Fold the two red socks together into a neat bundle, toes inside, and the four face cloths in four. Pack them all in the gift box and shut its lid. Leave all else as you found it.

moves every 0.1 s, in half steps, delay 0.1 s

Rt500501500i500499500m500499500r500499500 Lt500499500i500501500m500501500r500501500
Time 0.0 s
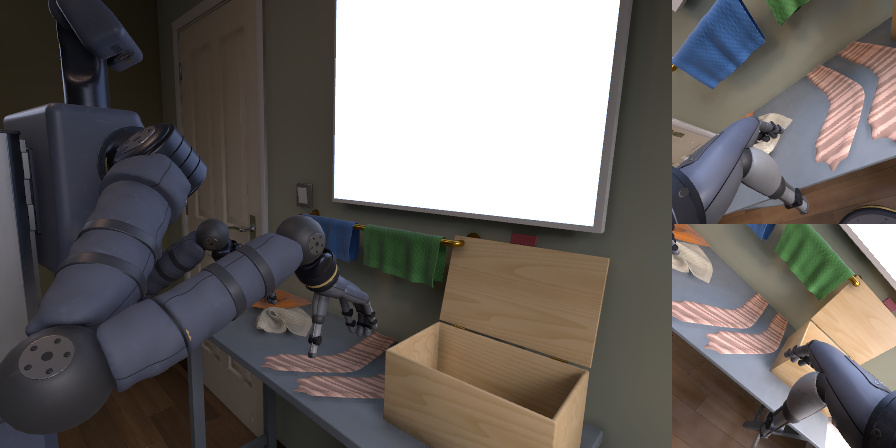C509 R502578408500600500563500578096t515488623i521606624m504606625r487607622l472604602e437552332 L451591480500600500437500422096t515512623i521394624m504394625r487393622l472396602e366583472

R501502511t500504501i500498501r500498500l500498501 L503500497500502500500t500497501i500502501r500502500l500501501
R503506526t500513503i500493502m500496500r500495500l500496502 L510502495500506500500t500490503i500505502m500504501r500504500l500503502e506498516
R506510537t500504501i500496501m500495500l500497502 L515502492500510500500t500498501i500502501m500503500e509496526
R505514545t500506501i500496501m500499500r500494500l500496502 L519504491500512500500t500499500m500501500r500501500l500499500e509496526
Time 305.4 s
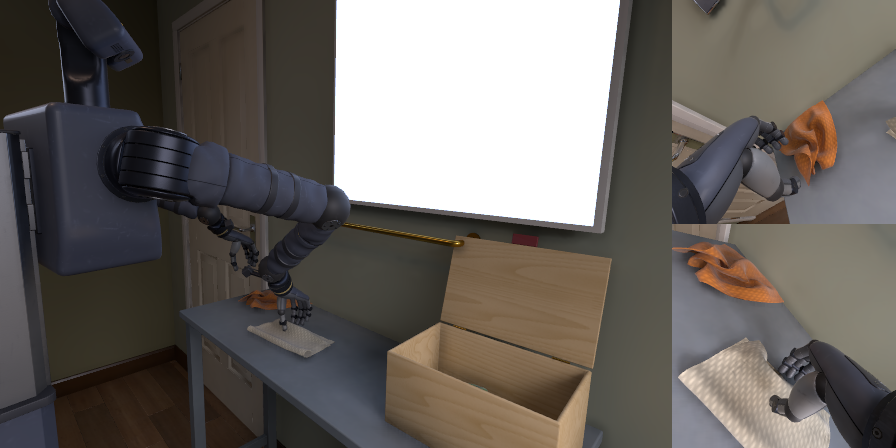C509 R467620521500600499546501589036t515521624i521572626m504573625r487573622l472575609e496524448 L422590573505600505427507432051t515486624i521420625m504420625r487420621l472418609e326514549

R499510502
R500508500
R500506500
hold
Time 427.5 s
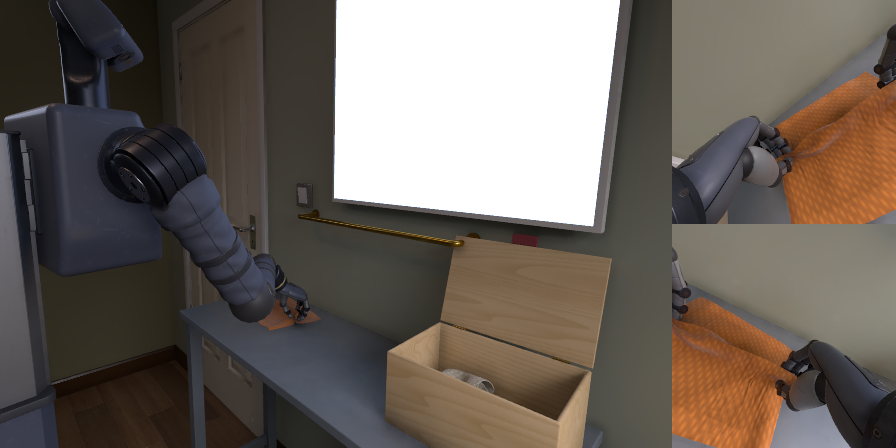C509 R467621540495599514584497554001t517544621i521560624m504562624r487559621l472561609e458571439 L440620581511599490416504446002t516457622i521441625m504439624r487443621l472441609e350535546

R500472500i500493498m500497499 L502468501
R500470500499498502500 L502466499498498499500i499510497
R501468498 L501464496
R501464496t501509497i499492498l501499500 L500460494t501489495
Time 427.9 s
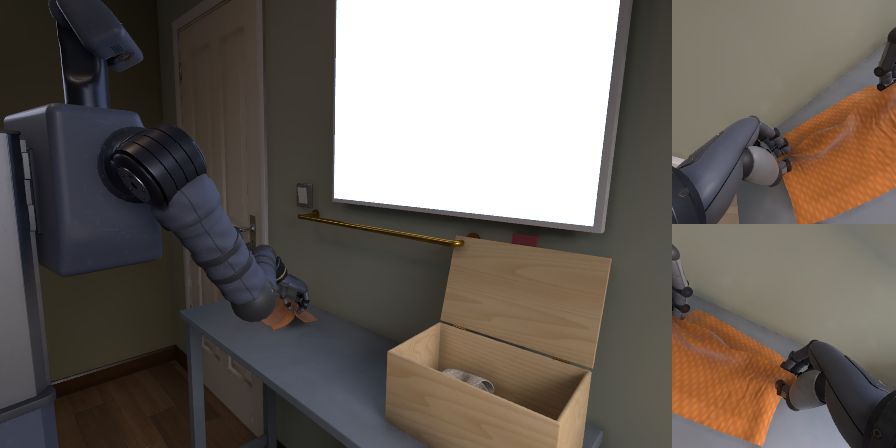C509 R467614540494599513583497555001t516545621i521560624m504561624r488559621l472561609e459571439 L440613580510599490417503445002t516457622i521441625m504439624r487443621l473441609e347531548

R500462494 L498458491499500502500t501488495m500504499l500501500
R498460491498500499500r500499500 L497458489e487472509
R499460489t501510496i500491497m500497499l500499500 L498460487r500501500
R500462487e514496496 L497464482
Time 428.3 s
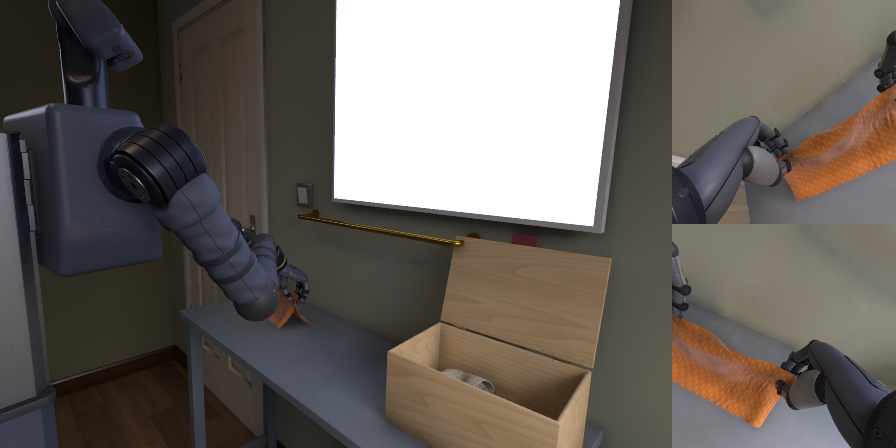C509 R467605538495599513583497555001t516545621i521560625m504561624r488558621l473560609e461570439 L440604578509599490417502445002t516457622i521441625m504439625r487443621l473442609e344526549

R498468485499498502500r500499500 L495470480
R497474480 L497474476498498501500
R497478474499498502500m500496499 L496478470499496502500
R498478470 L496480463500496500500
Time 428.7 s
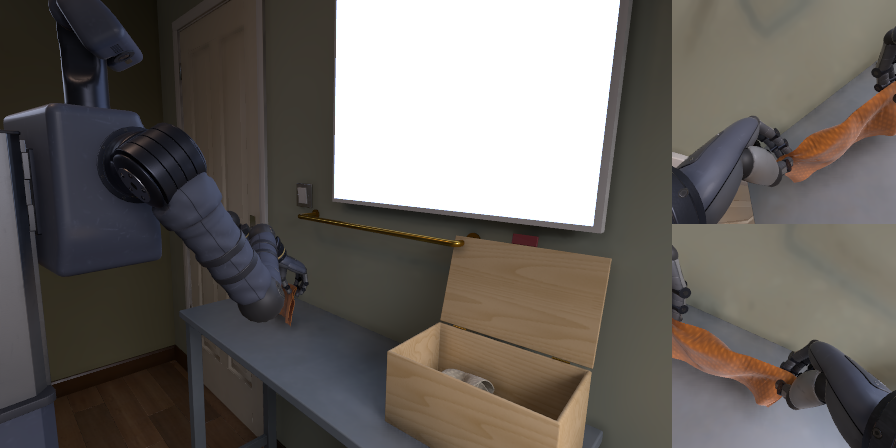C509 R466599534494599513583498556001t516545621i521560625m504561624r488557621l473559609e463570437 L439597574509599489417501444002t516457622i521441625m504439625r487444621l473442609e340523550

R501480463498496499500 L492482456500496500500
R500482458498494501500l500499500 L491484452499496502500
R498484456499496502500 L492486450498496501500
R497486453499496502500 L492488450498496501500
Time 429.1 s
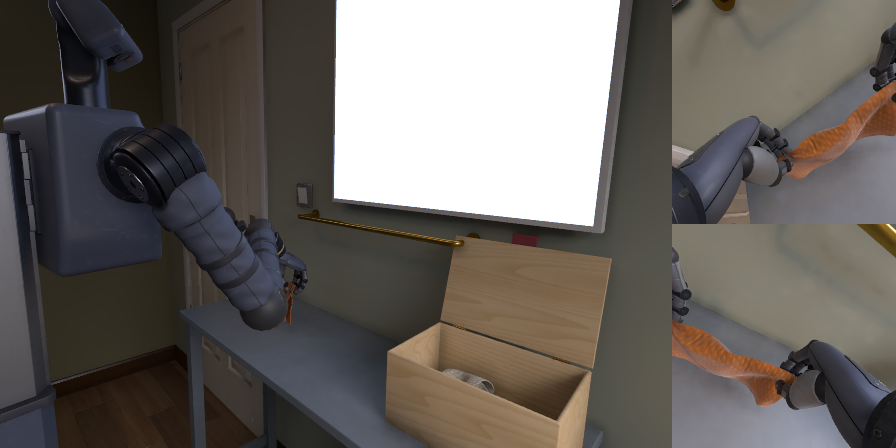C509 R466594526493599512581499558001t516545621i521560625m504561624r488557621l473559609e466572431 L437593564509599489419501441002t516457622i521441625m504439625r487444621l473442609e336522550

R497490453499494502500 L492492450499496502500
R498494456 L491496452499496502500
R498498458498496499500e515504465 L492500456e494502498
R495500459498496499500e515502465 L492500458500496500500e496502499
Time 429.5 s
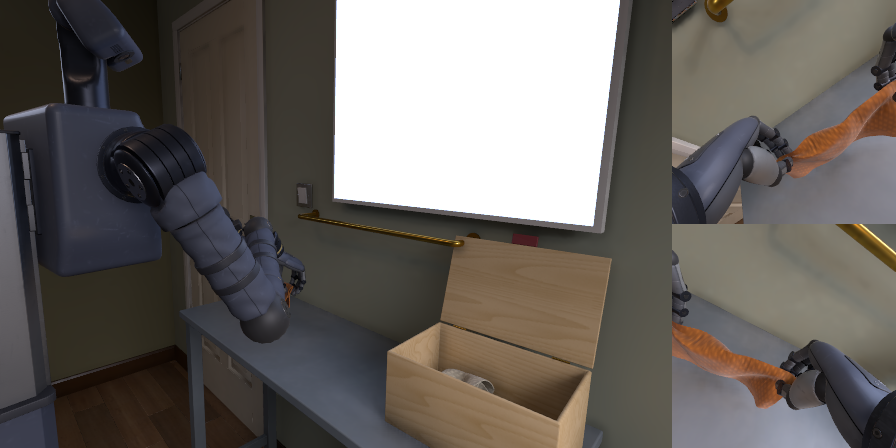C509 R465592516491599512579500561000t516545621i521560625m504560624r488557621l473558609e468574423 L435592553508599489421500438002t516457622i521441625m504439625r487444621l473442609e334524549

R497500460498496501500 L492500456499496502500
R497500460499496502500 L490502455498496501500
R495502461499496502500 L492500458
R495502461499496502500 L491500460500496500500
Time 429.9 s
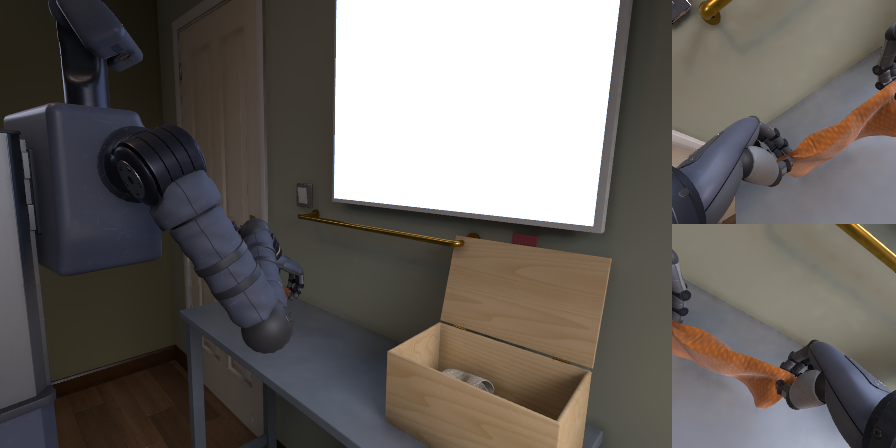C509 R465592507491599511577500564000t516545621i521560625m504560624r488557621l473558609e471575415 L433592544508599489423499436002t516457622i521441625m504439625r487444621l473442609e333525549

R496500463500496500500 L490502462499496502500
R496502465498496499500 L490502462
R494502469 L491502466499498502500
R494502471499498502500t501510496 L491502468
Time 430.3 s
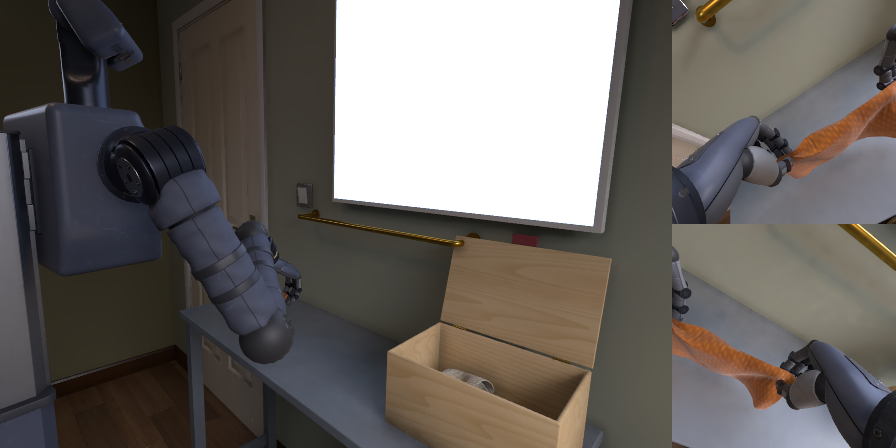C509 R463593499490599510575501566000t516545621i521560625m504560624r488557621l473558609e472576407 L431592535508599489425499434002t516457622i521441625m504439625r487444621l473442609e332527548

R496504472499496502500 L492504471500498500500
R493506473 L491506472498498499500
R492508477i499491497r500499500 L490508476498498501500e502504499
R493510481500498500500 L492510479499498502500e506504500
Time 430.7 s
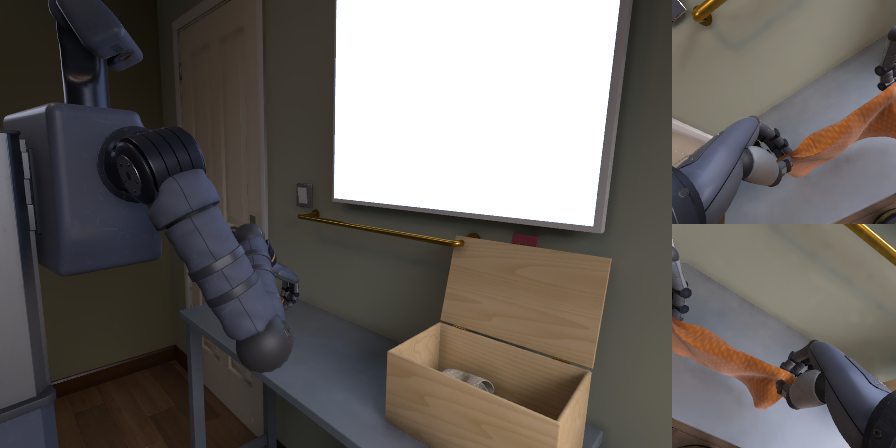C509 R462594493489599509574502567000t516545621i521560625m504560624r488557621l473558609e472576401 L429593529508599488426498433002t516457622i521441625m504439625r487444621l473442609e332530547

R494510484 L493510481
R496508484 L494510484
R497506491498500501500 L497506491
hold
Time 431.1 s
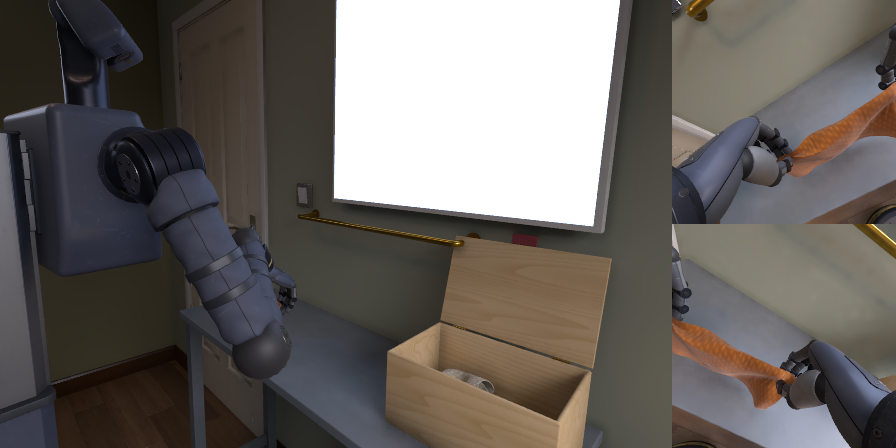C509 R461596489489599509574502568000t515545621i521560625m504560624r488556621l473558609e472576396 L428595525507599488426497432002t516457622i521441625m504439625r487444621l473442609e333531547

R501500502500500500500
R502500501 L500500500
hold
hold
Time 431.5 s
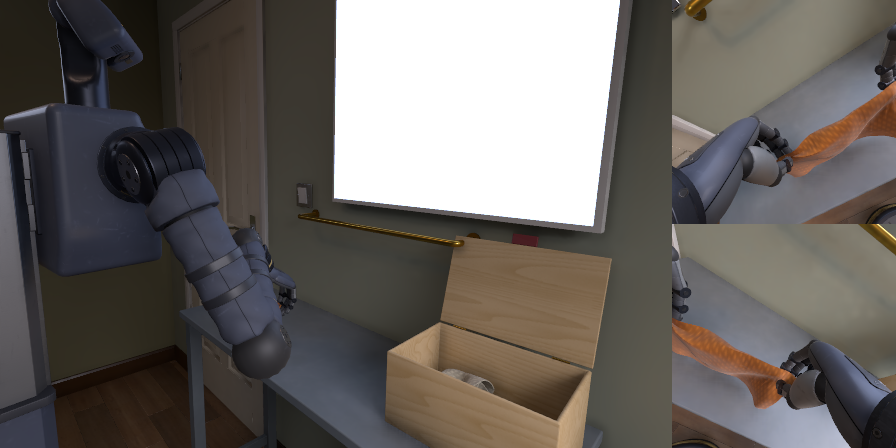C509 R461596489489599508573503568000t515545621i521560625m504560624r488556621l473558609e472577396 L428595525507599488426497432002t516457622i521441625m504439625r487444621l473442609e333531547

hold
hold
L500500500500498500500
hold
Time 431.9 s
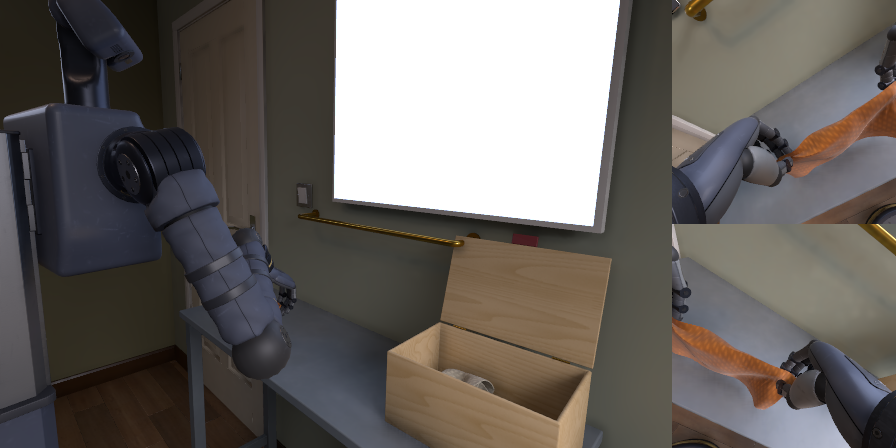C509 R461596489489599508573503568000t515545621i521560625m504560624r488556621l473558609e472577396 L428595525507599488426497432002t516457622i521441625m504439625r487444621l473442609e333531547

hold
hold
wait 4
R500506500499500502500 L500506500499500502500
R501512502 L501512502498500501500
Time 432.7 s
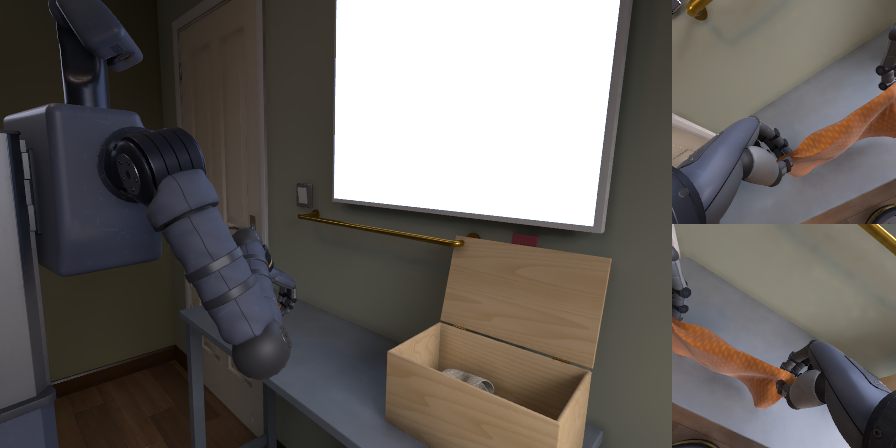C509 R461596489489599508573503568000t515545621i521560625m504560624r488556621l473558609e472577396 L428596525507599488427497432002t516457622i521441625m504439625r487444621l473442609e333531547

R503516505497500503500 L503516503497500503500
R505518506 L505518506497500503500
R507518506497500503500 L507518506
R507518504e508496500 L507518506498500501500
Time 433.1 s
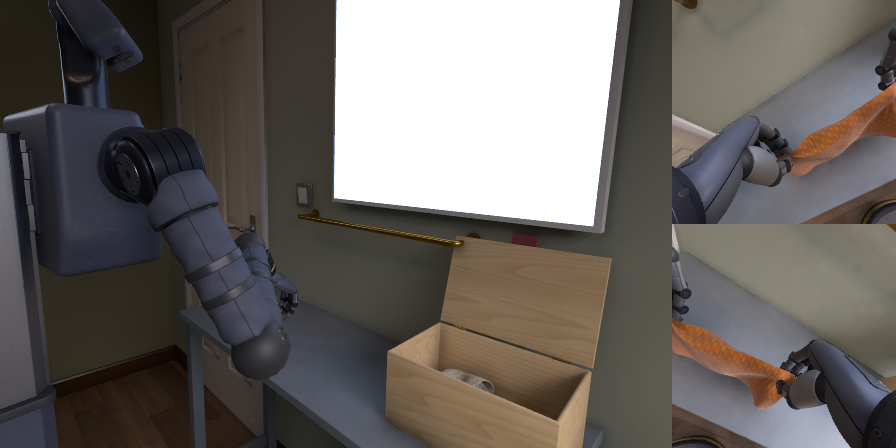C509 R462600490486599507573506568000t515545621i521560625m504560624r488556621l473558609e471577396 L428599526505599486427494432002t516457622i521441625m504439625r487444621l473442609e334532546

R510516509 L508518509
R512516510 L512516510
R515514513 L515516513
R516514515 L516516515
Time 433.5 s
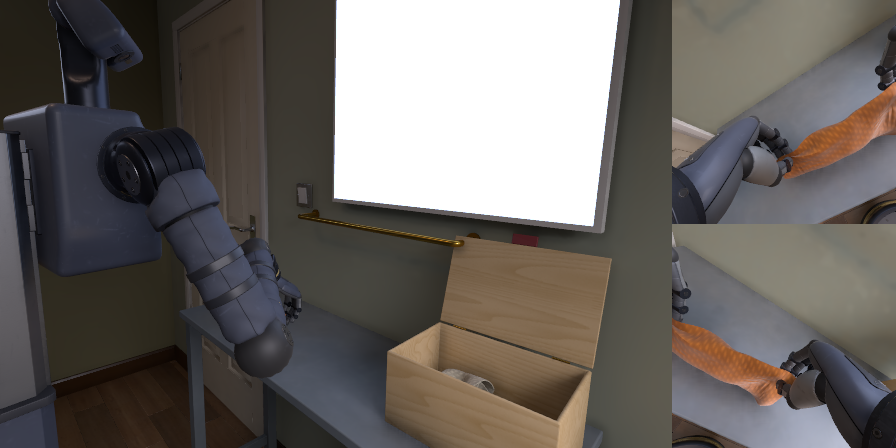C509 R464603492486599506573507568000t515545621i521560625m504560624r488556621l473558609e472576396 L431603528505599485427493432002t516457622i521441625m504439625r487444621l473442609e336534546

R518514518 L518514518
R520514518 L520514518
R522516519 L520516518e520500502
R520516518 L520516518
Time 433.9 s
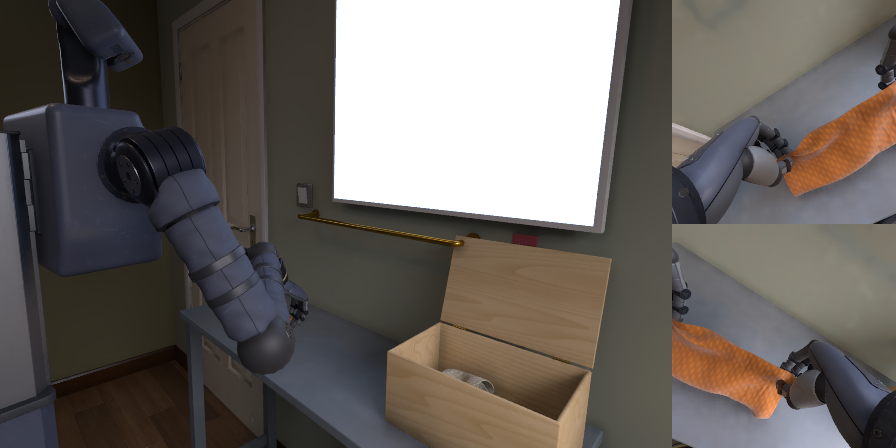C509 R468607496486599506573507568000t515545621i521560625m504560624r488556621l473558609e473576398 L435607532505599485427493432002t516457622i521441625m504439625r487444621l473442609e339535546

R520516518502500499500 L520516518502500499500
R520518516503500497500 L520516518503500497500
R518518516504500495500 L520516518504500495500
R518516518506500495500 L518516518506500495500
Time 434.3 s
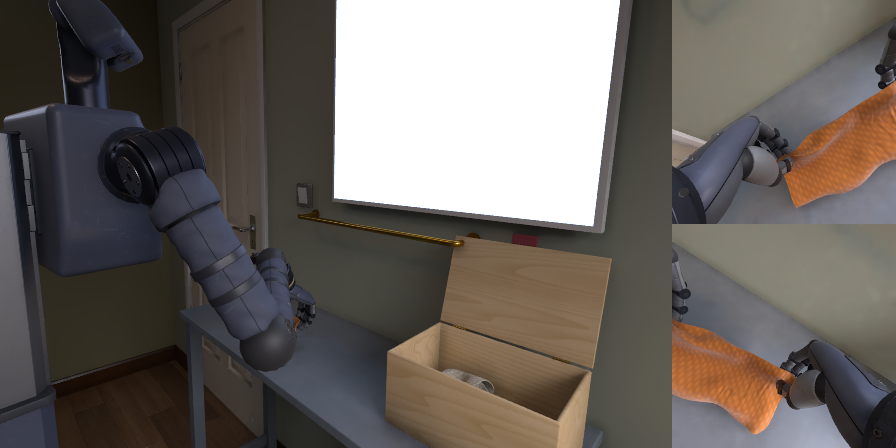C509 R473611500487599507573505568000t515545621i521560625m504560624r488556621l473558609e474576400 L439611536506599486427495432002t516457622i521441625m504439625r487444621l473442609e343536546

R518516518506500495500 L518518518506498495500
R518516516504500495500 L518518516504498495500
R518516516503500497500 L518516516503500497500
R518516518503500497500 L518516516503500497500
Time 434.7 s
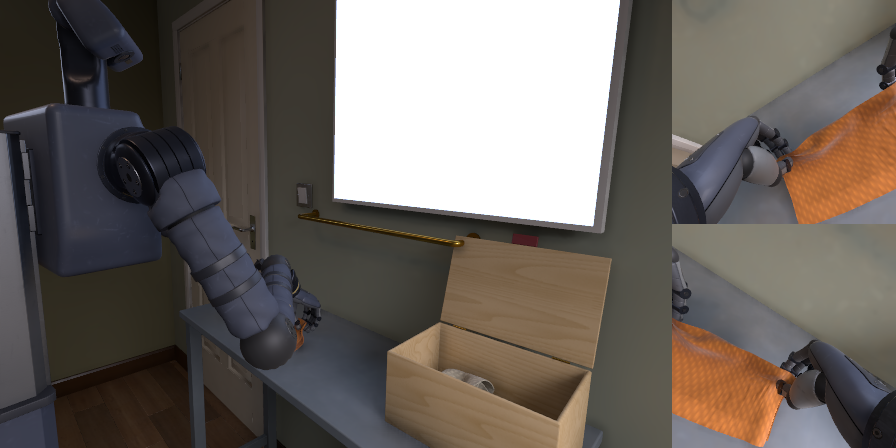C509 R477614504490599510573500568000t515545621i521560625m504560624r488556621l473558609e473576402 L443615540509599489427499431002t516457622i521441625m504439625r487444621l473442609e346539544

R516516515503500497500 L518516516503500497500
R516514515503500497500 L516516517503500497500
R516512515503500497500 L516512515503500497500
R515512513503500497500 L515512513503500497500i499510496
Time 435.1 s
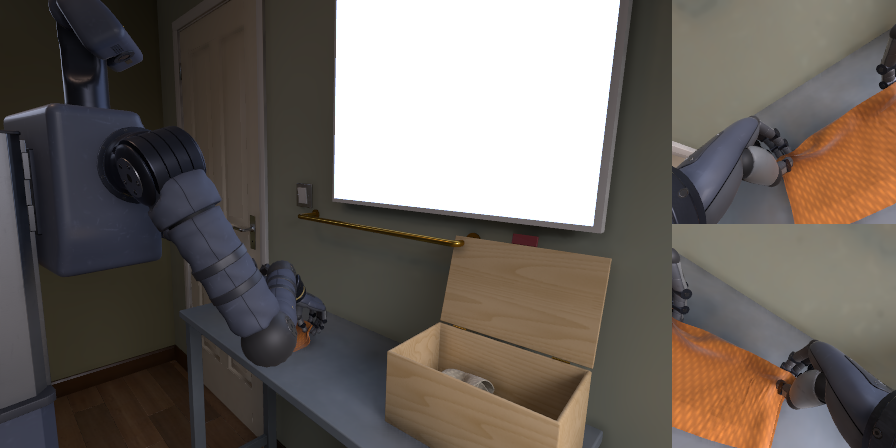C509 R481618508493599512573497568000t515545621i521560625m504560624r488556621l473558609e473576404 L447618544511599491427502432002t516457622i521441625m504439625r487444621l473442609e349542543

R515512513503500497500 L514510515503500497500e513502498
R514510515503500497500 L514510515503500497500e513500498
R513508512 L513508512
R512508510502500499500 L512508510502500499500
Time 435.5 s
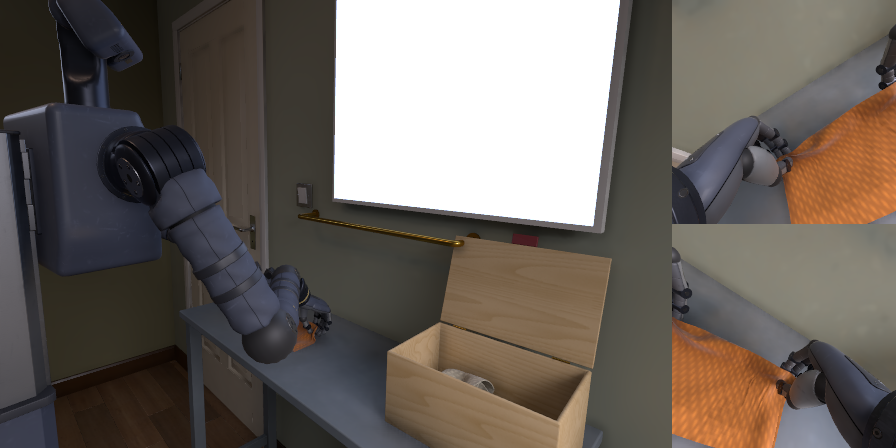C509 R484620511495599514573494568000t515545621i521560625m504560624r488556621l473558609e473575406 L451620547513599493427505432002t516457622i520441625m504439625r487444621l473442609e352542542

R510506509 L510506509
R508504507 L508506509501500498500
R505502504 L505502506501500498500
hold
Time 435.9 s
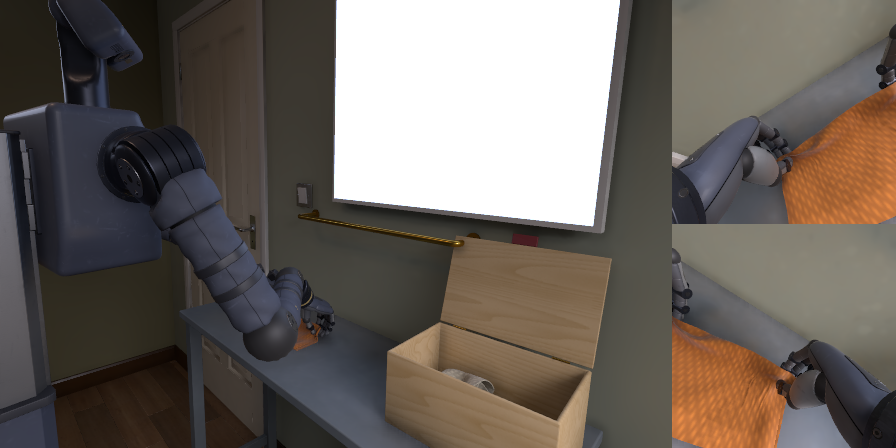C509 R486622513495599515573493568000t515545621i521560625m504560624r488556621l473558609e473575407 L453622549514599494427507432002t516457622i520441625m504439625r487444621l473442609e354543542

hold
hold
R501500502 L502500501
R503500503 L504500501
R505498504501502498500t501505498i500493498m500497500r500501500l500501500 L505500504t501493498i500508498r500499500l500499500
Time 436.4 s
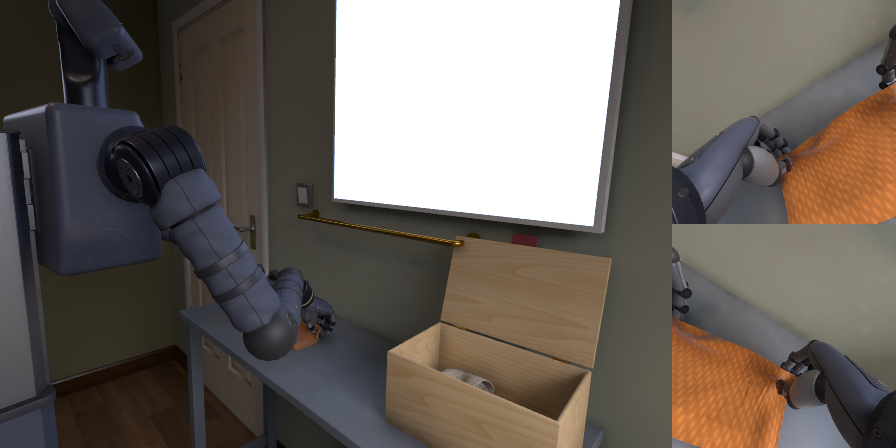C509 R486622513495599515573493568000t515545621i521560625m504560624r488556621l473558609e473575408 L453622549515599494427507432002t516457622i520441625m504439625r487444621l473442609e354544542

R505498504t500494502i500498500m500500501r500504500l500504500 L505500504t500504501i500502499m500501500r500495500l500496500
R505498506t500487503i500502501m500502501r500506500l500506500 L505498504t500511502i501498500m500499500r500493500l500494500
R505498506t500485503i500504501m500504501r500507500l500506500 L505498504t499513502i500496500m500497501r500493500l500493500
R505500506t500487501i500506500m500505500r500506500l500505500 L505498504t499512502i500493501m500496501r500495500l500494500
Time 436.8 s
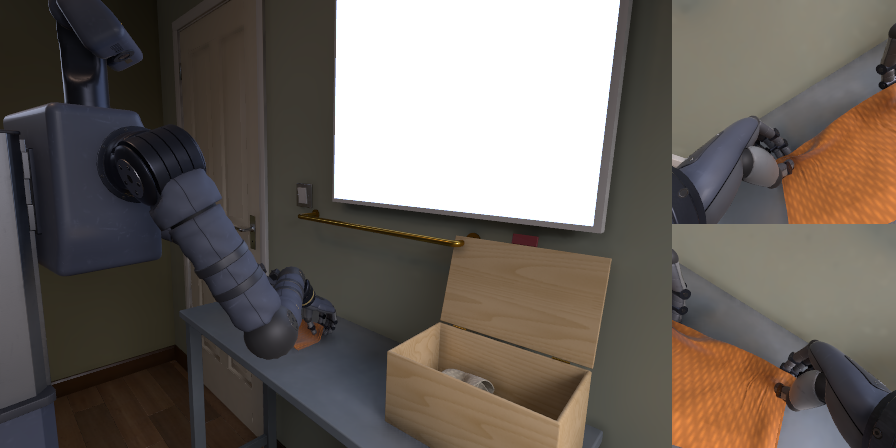C509 R488621514496599515573492567008t515537624i521560625m504561625r488561621l472563609e473575409 L454622550515599494427507432009t515464623i521440625m504439625r487439621l473437609e355543542

R505500504t500494500i500503500m500502500r500503500 L505498506t500506500r500496500l500496500
R505498504t500496500i500504500m500504500r500504500l500504500 L507498506t500504500i500496500m500496500r500496500l500496500
R507496506t500497500i500504500r500504500l500504500e511494505 L507498504
R505496506t500495500i500505500m500505500r500505500l500505500 L505496504t500504501i500496500m500495500r500496500l500495500
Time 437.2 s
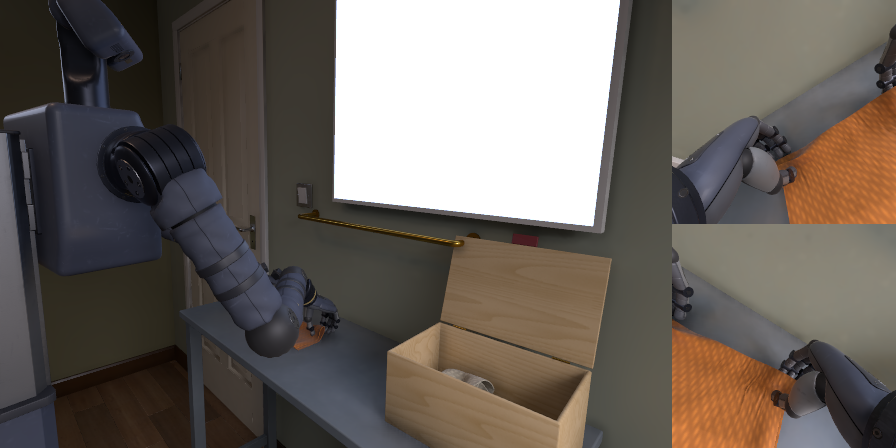C509 R489621515496599515573493567023t515528624i521566626m504566625r488566621l472568609e474575410 L456621551515599494427507432023t515472624i521434625m504434626r487433621l473432609e356543542

R505496504t500497500i500503500 L505496506t500504500
R503490503t500495500i500504500m500505500r500504500l500505500 L503490505t500505500i500495500m500495500r500495500l500495500
R503482503i500503500r500503500 L503484503t500503500i500498500m500498500r500497500l500498500
R503476503t500495500i500505500m500505500r500505500l500505500 L503476503t500505500i500495500m500495500r500495500l500495500
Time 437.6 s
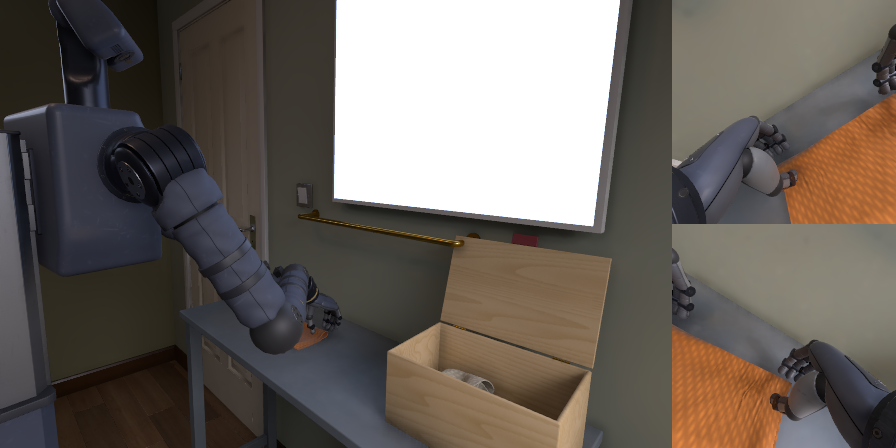C509 R490619516496599515573492567033t515523624i521571625m504571625r487571621l472574609e475574411 L457620552515599494427507432033t515477624i521429626m504429626r487429621l473426609e357542542

R503474503 L503472503
R502482501 L502482501
L501494498
Rt500499500
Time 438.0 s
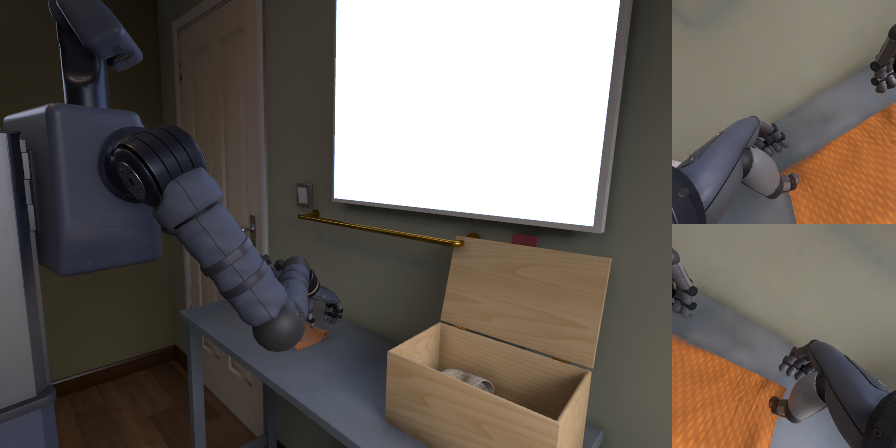C509 R490615517496599515573492567041t515519624i521575625m504575625r487576621l472578609e476573411 L457615552515599495427507432041t515481624i521425626m504425626r487425621l473422609e357540543

hold
R500500500500498500500t500498500i500501500m500501500r500501500l500501500
R498492499500494500500t500499500 L499496502
R496484499498492499500t500498500i500502500m500502500r500502500l500502500 L497490503r500499500
R496480499498490499500 L497486503
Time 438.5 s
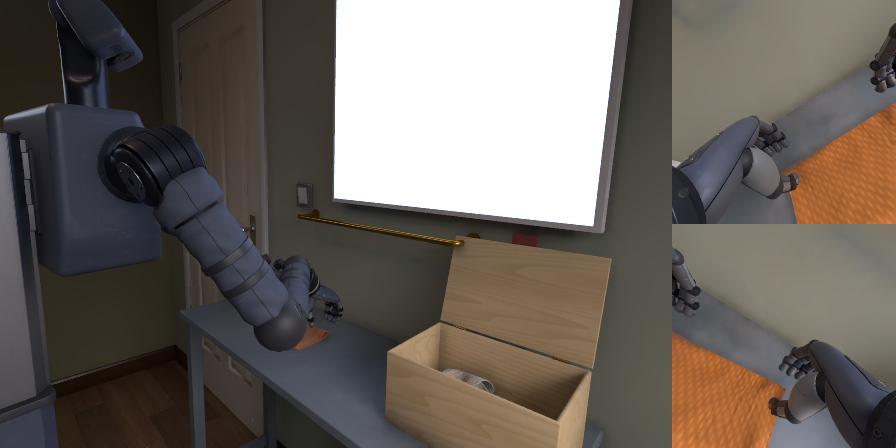C509 R490614517496599514571493570043t515518624i521576625m504576625r487577621l472579609e478572411 L457614553515599494427507432041t515481624i521425626m504425626r487424621l473422609e356540543

R494480500498486499500t500498500i500502500m500502500r500502500l500502500 L497484503501500502500t500501500i500499500e500484508
R494478500498484499500t500498500 L495484503e500482508
R494478500499484498500t500497500i500502500m500502500r500502500l500502500 L495484503l500499500
R492482500499482498500t500498500i500502500 L494482505
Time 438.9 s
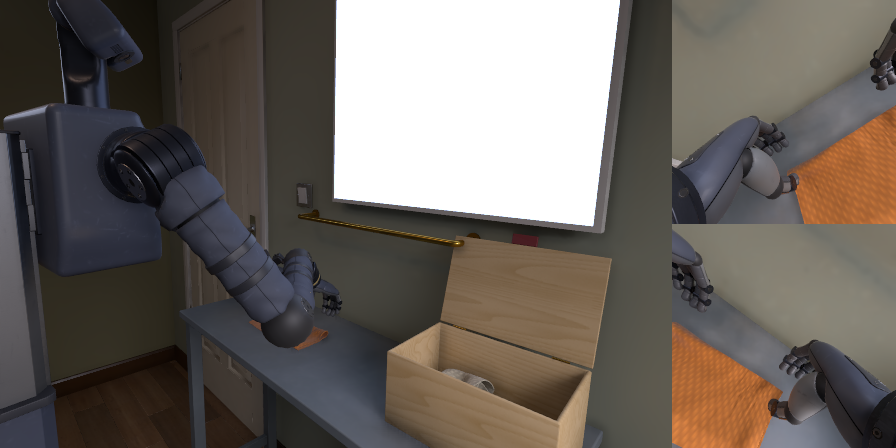C509 R489609516495599513564493577047t515516624i521578625m504578626r487578621l472580609e480570411 L456611553514599495427507432042t514482624i521424626m504425626r487424621l473422609e356537545

R491486502498482499500t500498500i500503500m500502500r500502500l500502500 L493480504502502501500m500499500
R491488502498482499500i500502500r500502500 L492482506
R489492501498480499500t500498500i500502500m500502500r500502500l500502500 L490484505
R489494503498478499500 L489484507501500502500
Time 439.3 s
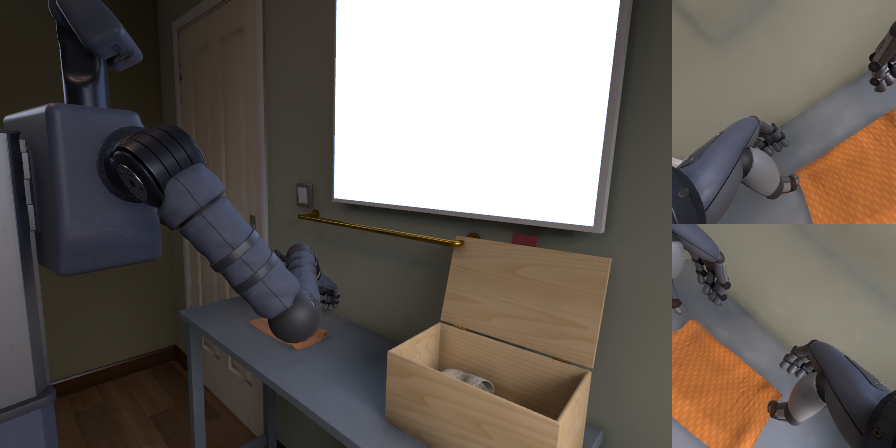C509 R487607517495599511552493585052t515514624i521580625m504580626r487581621l472582609e484568410 L455607554513599496426507433043t514482624i521424626m504424626r487424621l472421609e354535546

R487492502499476498500t500498500i500502500m500502500r500502500l500502500 L489484507t501501500i500499500r500499500l500499500
R487492502499476498500 L487484509501502502500
R484492504500476500500t501498500i500502500m500502500r500502500l500502500 L483484509501504502500
R484494506500476500500 L483484509502504501500
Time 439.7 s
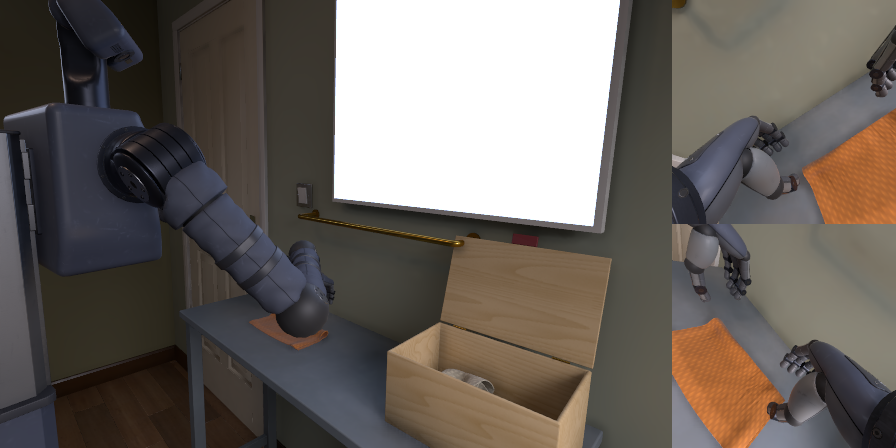C509 R484605517495599509536494593055t514512624i521582625m504582625r487583621l472585609e487565410 L452604556511599497426507433044t515483624i521423626m504424626r487423621l472421609e352532547

R484494506498476499500t500498500i500502500m500502500r500502500l501502500 L482484511502504501500t500501500m500499500
R484496506499476498500i500501500 L480484513501504502500
R484496506501474498500t500498500i500502500m500502500r500502500 L478484510501504502500
R482498505500474500500i500501500 L478486510502504501500
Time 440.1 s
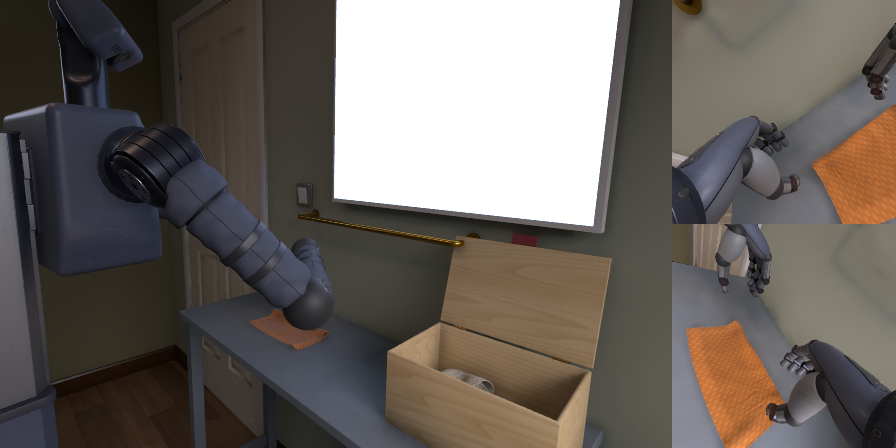C509 R480604519495600507517494598059t515510624i521584625m504584625r487585621l473587609e489563412 L447600559510599498424507436045t515483624i521423626m504423626r487423621l472421609e347529548

R482496505498474499500t500498500i500502500m500502500r500502500l500501500 L478486512502506501500i500499500r500499500l500499500
R483498508499474498500 L478486512501506502500
R483498508501474498500t500498500i500502500m500502500r500502500l500502500 L477488514503504503500t500501500e482478505
R484502506501474498500 L478488512503504503500
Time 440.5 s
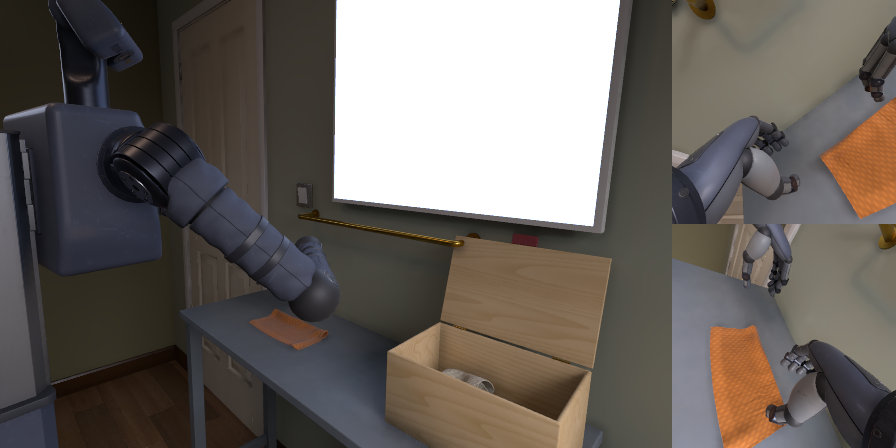C509 R476604520495600505497495600063t515508624i521586625m504586625r487587621l473588609e492560414 L442597561509600499421507439046t515484624i521423626m504423626r487422621l472420609e342526549

R484502506501476498500t500497500i500502500m500502500r500502500l500502499 L480488511502504501500m500499500r500499500
R484502506499476498500t500498500 L479490508502504501500
R483502508499476498500t500498500i500502500m500502500r500502500l500503499 L478490512501504502500i500499500l500499500
R485504508501476498500 L480488513501504502500
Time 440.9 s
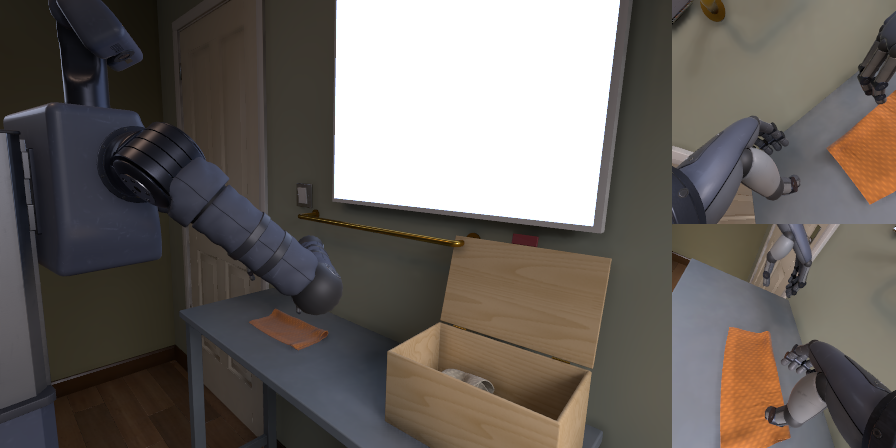C509 R473604521496600504478495597067t515506624i521588626m503588625r487588621l473588610e493558417 L438595564508600501419507442047t515484624i521422626m504422626r487422621l472420609e338523550

R484508506501476498500t500498500i500502500m501502500r500502500 L480490511502504501500t500501500r500499500
R486506506501476498500 L481492509502504501500
R486506506501476498500t500498500m500501500l500501500 L481492509501504502500i500499500m500499500l500499500
R486508506501478498500 L480492511t500501500
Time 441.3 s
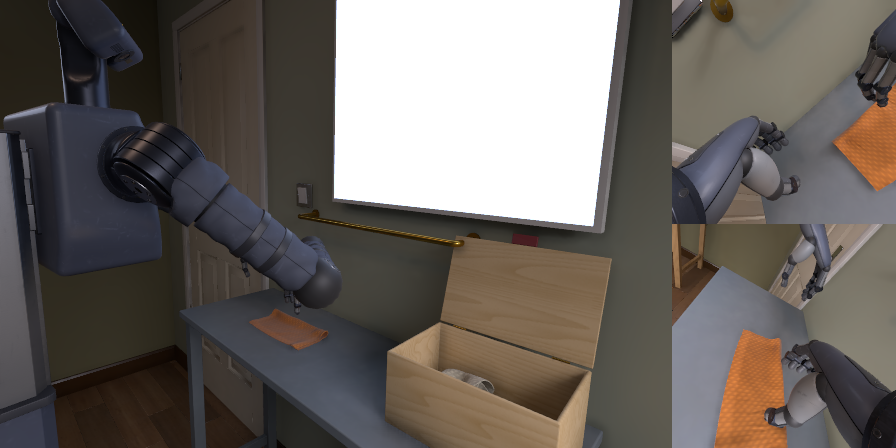C509 R469606523497600503460496591071t515504624i521590626m504590625r487590621l473592608e493556421 L433593567507600502417507444048t515485624i521422626m504422626r487421621l472419609e333520550

R486508506501480498500 L480492511500504500500
R488508507501480498500l500501500 L481492509500504500500
R490508505500482500500 L483494508502502501500t500501500i500499500m500499500r500499500l500499500
R488512505500482500500 L483494508502502501500
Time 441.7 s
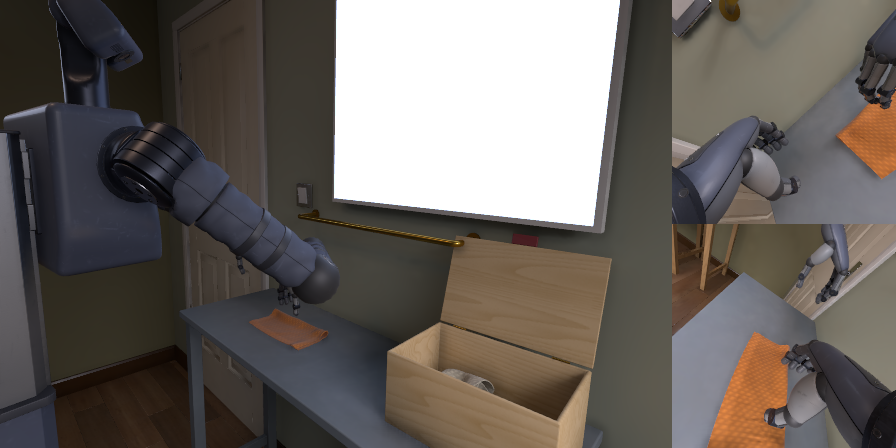C509 R466607524498600503445496584072t515503624i521590626m504590625r487591621l473593608e492556425 L429591569507600503416507446050t515486624i521421626m504421626r487421621l472418609e329518550

R490516505500484500500 L486494506501504502500
R490520505498484499500 L486496506
R491522503498486499500 L486496506500502500500
R493522504501488498500 L488496507500502500500
